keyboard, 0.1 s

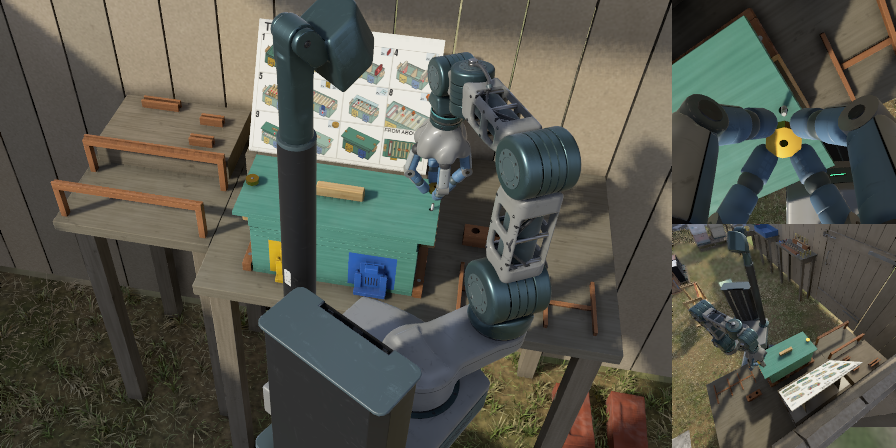R 218 984 1102, 0 100 0, 5 0 -100, 22, tips 0 -20 156, 20 0 157, 0 21 157, -21 0 156. Base. Camera 1223, 1 70 71, 100 -2 0

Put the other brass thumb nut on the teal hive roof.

> d1 f7 w1 x15
